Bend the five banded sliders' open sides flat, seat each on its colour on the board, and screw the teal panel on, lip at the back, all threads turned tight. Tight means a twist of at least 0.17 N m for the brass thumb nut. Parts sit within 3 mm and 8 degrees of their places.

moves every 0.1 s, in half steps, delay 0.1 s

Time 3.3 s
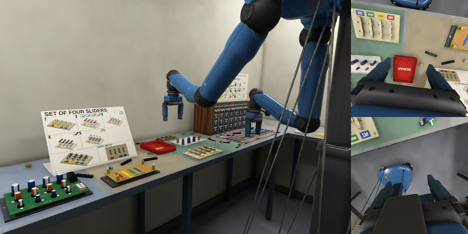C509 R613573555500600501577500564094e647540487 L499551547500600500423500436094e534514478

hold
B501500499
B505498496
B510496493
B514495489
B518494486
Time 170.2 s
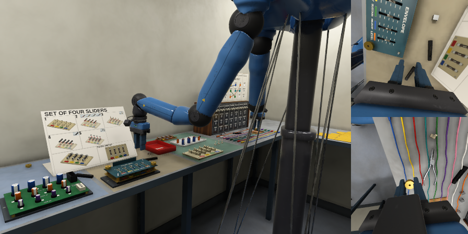C509 R648582651500600501432499573023e622532578 L455582501501600500425500566030e525532465

R402498470 L441500413
R402500470 L443500412
R403498468 L441500411
R403498468 L442500409
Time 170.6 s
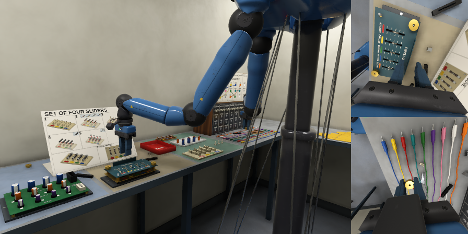C509 R629582646500600501432500573023e613537568 L443582484501600500425501566030e518530459

R403498468 L442498409
R403498468 L441500411
R405498469 L443500414
R411498471 L443498412
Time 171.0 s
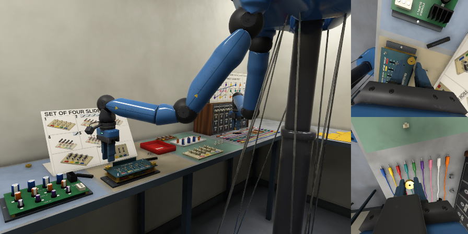C509 R607582639500600501432500573023e608539560 L430582464501600500425501566030e509525453

R447500482 L441498411
R483500493 L446498417
L470498449
L492498485
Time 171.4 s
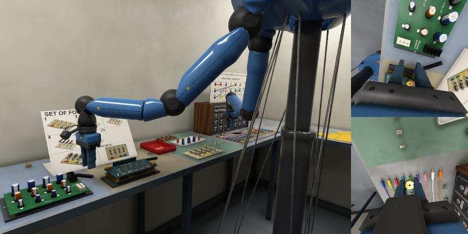C509 R600582636500600500432499573023e607539558 L419582447501600500425501566030e498517446

R503500503
hold
hold
hold
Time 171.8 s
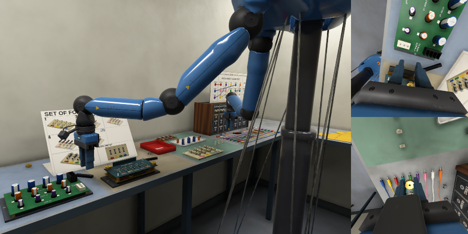C509 R600582637499600500432499573023e607539558 L419582448501600500425501566030e499517446

hold
R500500500 L499500502
R499500502
hold
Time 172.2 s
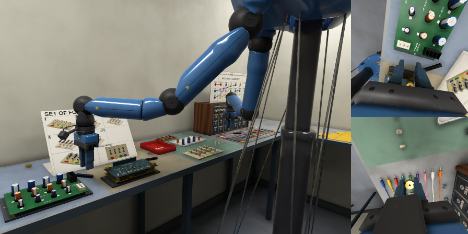C509 R600582637500600500432499573023e607539558 L419582448501600500425501566030e498517446

hold
hold
B501502499
B502507497
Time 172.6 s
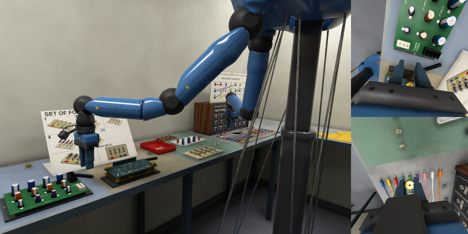C509 R600582637499600500432499573023e607539558 L419582448500600500425501566030e498517446

B504515494
B507523491
B509530487
L495506494 B511537484
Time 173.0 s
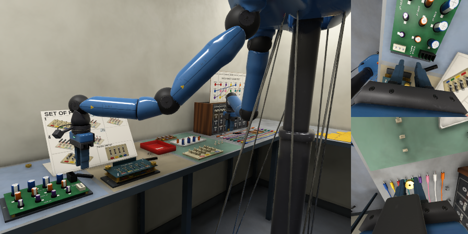C509 R598582630499600500434499575023e602539551 L412582447500600499427501568030e491517442

B513543482
B516549480
B517553478
B518557476
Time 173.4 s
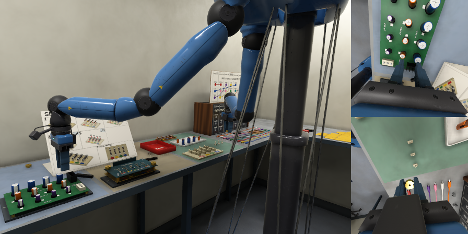C509 R590582611499600500439499580023e590539535 L391582442500600499432501574030e472517433

B519560474
B520563473
B521565473
B521566473
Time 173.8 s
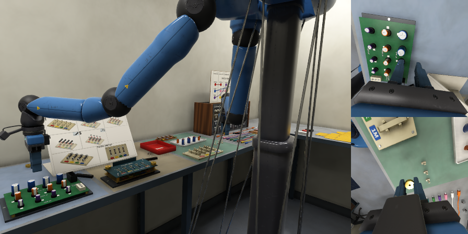C509 R580582593499600501445499584023e574539515 L370582439500600500438501578030e448517423

B521565472
B520564472
B520562474
B519559475
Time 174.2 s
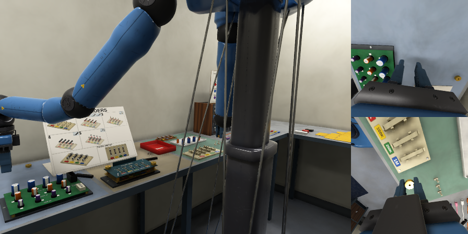C509 R568582573500600501453499588023e555539496 L345582437501600500445501583030e421517415

B518555477
B516551479
B514546481
B512540483
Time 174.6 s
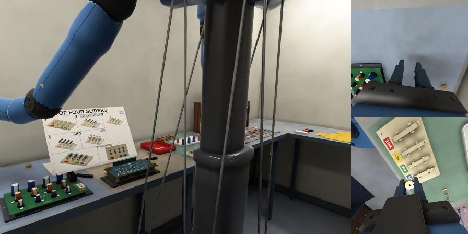C509 R556582558500600501459499591023e538539482 L325582438501600500450501587030e400517411

B510533486
B508526489
B505518492
B503511495
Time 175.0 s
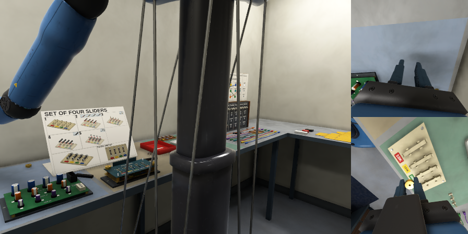C509 R550582550500600501462499593023e529539475 L314583438501600500454501589030e388517409

hold
hold
hold
hold
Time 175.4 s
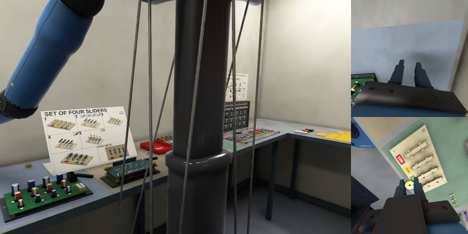C509 R551582550500600501462499593023e529539475 L314582439500600499454501589030e388517409

hold
hold
L507500512500460494512
L515498527500418485500
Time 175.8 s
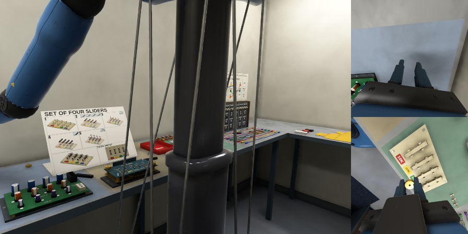C509 R550582550500600501462499593023e529539475 L315582440502600500443502582030e387516409

L517496534501406484500
L517496534500404485500
L517496534500404485500
L516498536501404484500
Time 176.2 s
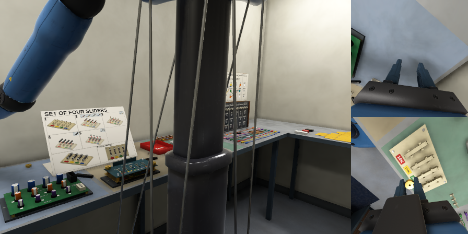C509 R550582550500600500462499593023e529539475 L319582448512599506403511523042e384512412

L517498541500404481500
L518498545500404481500
L520498552498406479500
L520498556499406477500
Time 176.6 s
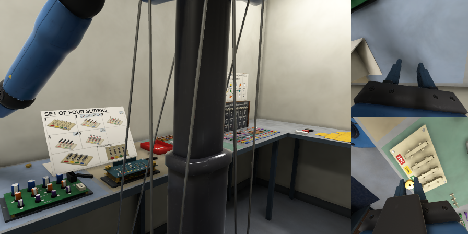C509 R550582550500600501462499593023e529539475 L323581459519596518421526445042e383510414

L519498560497406476500
L519500560497406474500
L515500553498406472500
L512500541498408472500
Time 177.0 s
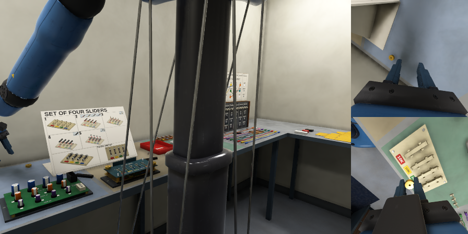C509 R550582550500600501462499593023e529539475 L327582472521593531482534408042e384510417

L506500535497406474500
L504500528496406474500
L503500526496408474500
L501500525497406474500
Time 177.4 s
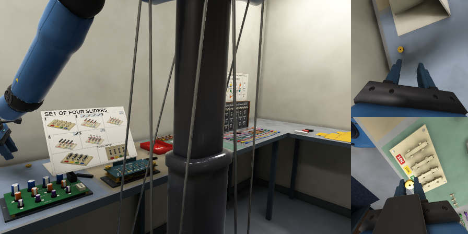C509 R550582550500600501462499593023e529539475 L328582478513591540554528420042e388515417

L503502526497406474500
L505502531497406474500
L508502542499406475500
L510504551499408475500
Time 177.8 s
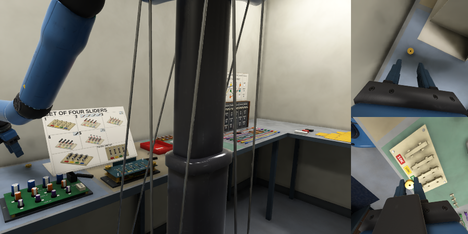C509 R550582550500600501462499593023e529539475 L329582487500590543597511477042e395520417

L511514553499414477500
L510528549500424481500
L508546530501454490500
L503554509501484496500
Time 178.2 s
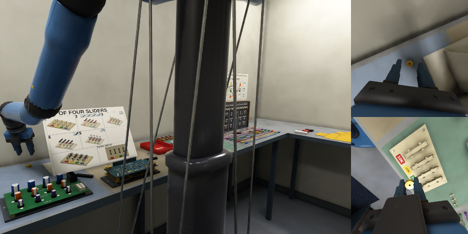C509 R550582550500600500462499593023e529539475 L331589495491591541598500521042e398519422

L500536500
L499510498
hold
hold
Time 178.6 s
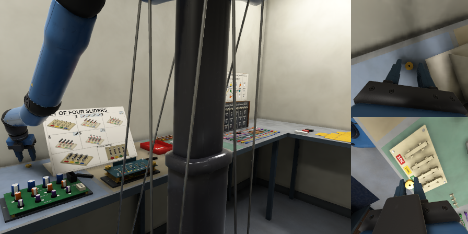C509 R550582550500600501462499593023e529539475 L331593495491591541598500522042e397518423

hold
hold
L500500500
L502500501
hold
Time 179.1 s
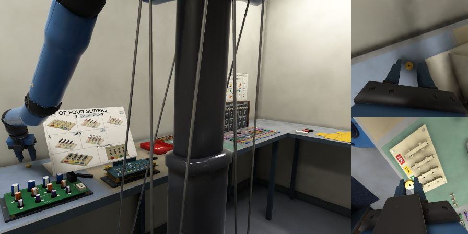C509 R550582550500600501462499593023e529539475 L331593495491591541598500522042e397518423

hold
hold
L500514500
L499528502
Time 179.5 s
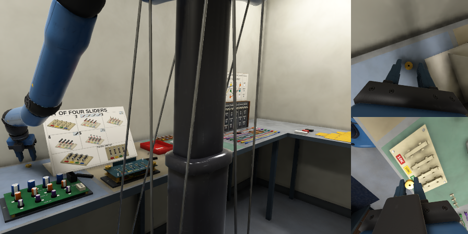C509 R550582550500600501462499593023e529539475 L331596495491591541598500522042e396517424

L499532502
L499530502
L500518500
L500504500
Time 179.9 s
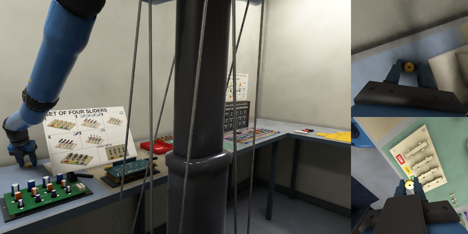C509 R550582550500600501462499593023e529539475 L331601496491591541598500522042e393513426

hold
L501498498500498500460
L501498498500498500460
L500500500500500500460
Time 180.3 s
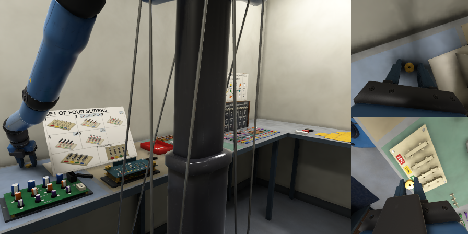C509 R550582550500600501462499593023e529539475 L331601495491591541597500523037e393514426

L500500500500500500463
L500500500
hold
hold
hold
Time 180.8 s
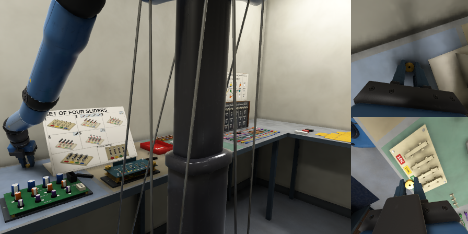C509 R550582550500600501462499593023e529539475 L331601496490591541597500523024e393513426

R467500479500480500500 L500462500
R434500461500458500500 L500424500
R420498453500448500500 L510414482
R415498449500446500500 L525422459501496496500
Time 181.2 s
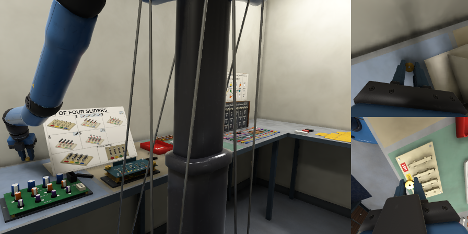C509 R538582544500600500440500580023e525540466 L332588494490591541597500523024e399521421

R414498447500446500500 L540442439502494494500
R414498447499446502500 L550466425500492492500
R413500448499444502500 L560482420500496492500
R413500448499444502500 L568486422502502492500
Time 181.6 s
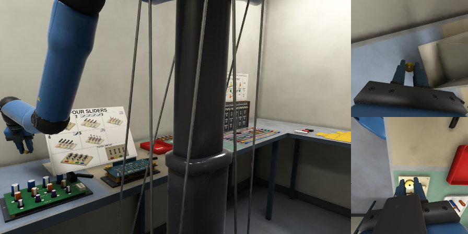C509 R519582532500600501412500548023e524541454 L343579479493591541596495527024e412532409

R413500448499444502500 L574490428503512490500
R413500448499444502500 L584492438505524491500
R413500450499444502500 L591494448506532494500
R411500450499444502500 L596496458505536497500
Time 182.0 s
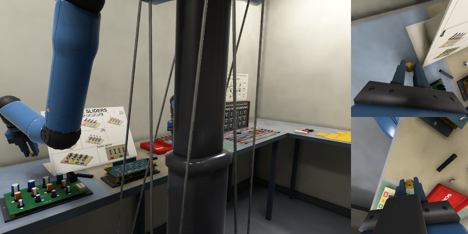C509 R500582521500600501400500506023e528540448 L361577465504589545599490512024e425538397

R411500450498446499500 L598498467501534502500
R413500450498446499500 L600498474500528506500
R413500450499444502500 L602498481501524511500
R413500450499444502500 L601498485500522513500
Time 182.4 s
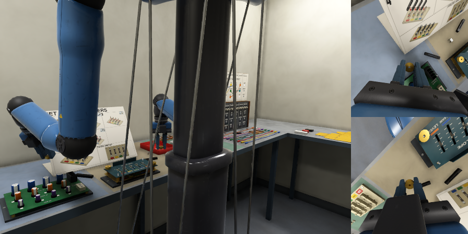C509 R480582510501600501407501464023e531540450 L383576459509590544599495490024e441541388

R415500451498446501500 L598500486500518515500
R418498452498450501500 L598500488499516516500
R443498466499466502500 L598500488497514516500
R474500488499486502500 L600502489498512514500
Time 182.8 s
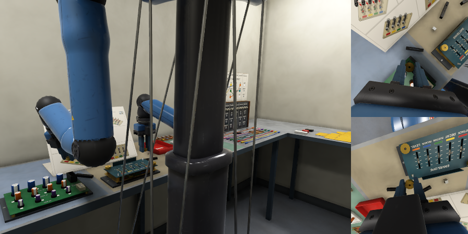C509 R463582500500600501426501433023e528541456 L407576455502591541597509476024e456539373

L601504491499512510500
L601506491500510506500
L600512489501504498500
L600518489499498489500
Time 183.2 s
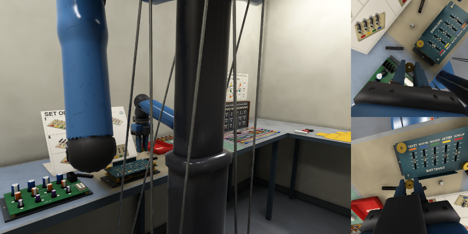C509 R463582500500600500426500433023e528541456 L427578453501591541595512471024e457535356

L593526489499496483500
L582530492500494479500
L556524494501496484500
hold
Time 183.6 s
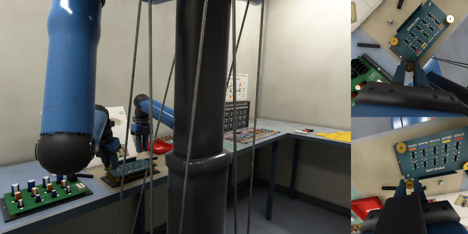C509 R463582500500600500426500433023e528541456 L444583451510591541597501474024e450532348

L504502499
hold
hold
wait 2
R502500501
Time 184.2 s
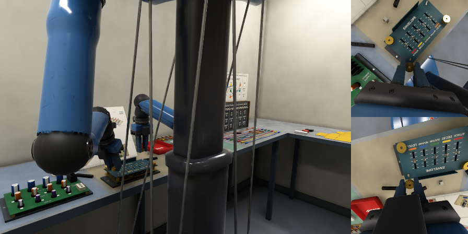C509 R463582500500600500426500433023e528541456 L445584451511591541597500474024e450532348

hold
hold
R504524499 L505498516
R506548500 L512502531
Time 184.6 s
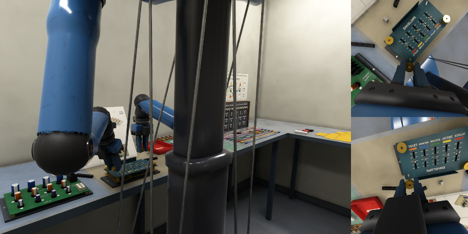C509 R464584500500600500426500433023e528541455 L445584452511591541597500474024e449533349

R504536501 L509514526
R502514501 L505524512
R500504500 L501518504
R501502498 L500508500
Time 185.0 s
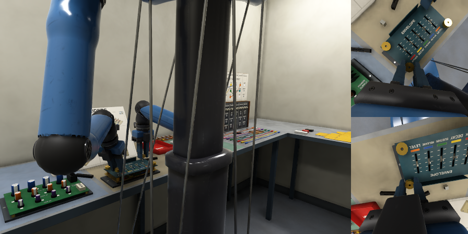C509 R464590500500600500426500433023e530541455 L447588456511591541597500474024e447534352

R501502498 L501502498
R500504500 L501502498
R500508500 L500504500
R500512500 L500506500
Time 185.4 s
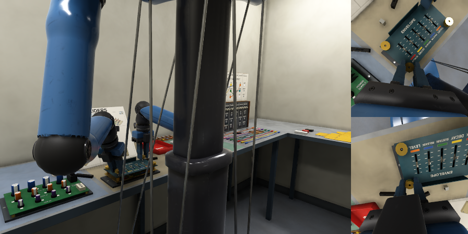C509 R464591500500600500426500433023e530540454 L447588456511591541597500474024e447534352

R500508500 L500508500
L500510500
hold
L500502500
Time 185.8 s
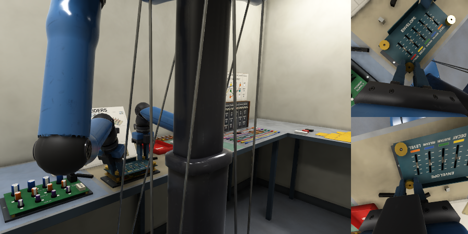C509 R464592500500600500426500433023e530540454 L447590456511591541597500474024e447534352

hold
hold
L500500500
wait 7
L500500500500500500510
L500500500500500500507
hold
hold
hold
hold
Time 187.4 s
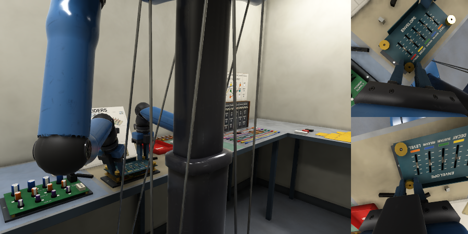C509 R464592500500600500426500433023e530540454 L447590456511591541597500474031e447534352

L500500500498500501500
L502504501484500504500
L502506501470500508500
L500506500466500508500
L499504498464500510500
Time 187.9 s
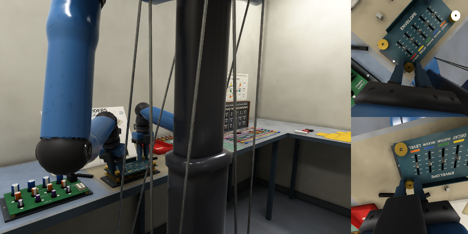C509 R464592500500600500426500433023e530540454 L447591456507596527597500474031e445537362

L499504496462500509500
L501502498464502510469
L501498498477502506500
hold
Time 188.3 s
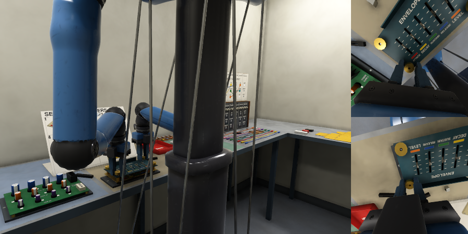C509 R464592500500600500426500433023e530540454 L447591455500600500596500474026e444540375

hold
L501500498
hold
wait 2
R502500501500548500500 L501500498500550500500
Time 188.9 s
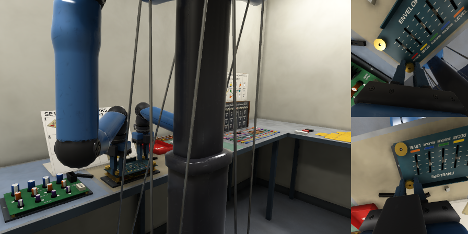C509 R464592500500600500426500433023e530540454 L446591455500600500597500474024e444540376

R502500501500598500500 L501500498500598500500
R502500501501614498500 L501500498500614500500
R502500501501616498500 L501500498500616500500
R501500502500618500500 L500500500500616500500
